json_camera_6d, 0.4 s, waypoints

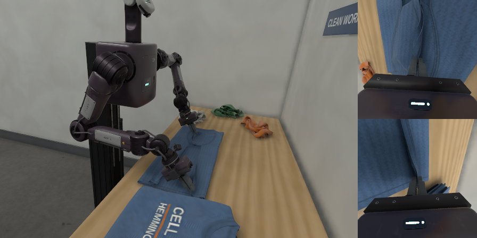R 47 266 837, 56 82 13, 78 -47 -41, 4. L 98 84 1322, 43 89 18, -86 33 38, 4. Base. Camera 1372, 7 -93 -36
{"right": {"position": [0.047, 0.266, 0.837], "rotation": [0.273, -0.329, 0.904, 0.781, -0.473, -0.408], "gripper": 0.004}, "left": {"position": [0.098, 0.084, 1.322], "rotation": [-0.277, 0.321, -0.906, -0.861, 0.335, 0.382], "gripper": 0.004}, "base": [0.000, 0.000, 0.000]}

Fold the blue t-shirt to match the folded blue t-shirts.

{"right": {"position": [0.032, 0.264, 0.840], "rotation": [0.273, -0.329, 0.904, 0.780, -0.475, -0.408], "gripper": 0.001}, "left": {"position": [0.088, 0.080, 1.323], "rotation": [-0.277, 0.325, -0.904, -0.861, 0.333, 0.384], "gripper": 0.002}, "base": [0.000, 0.000, 0.000]}
